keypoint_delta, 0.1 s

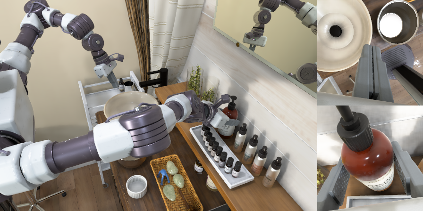R 282 632 714, 76 50 41, 48 0 -88, 59. L -183 647 929, 37 92 -12, -28 -1 -96, 0. Camera 972, 0 63 78, 100 -1 0

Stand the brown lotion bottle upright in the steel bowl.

R500499499505500491496500508 L500500500499500496501500504
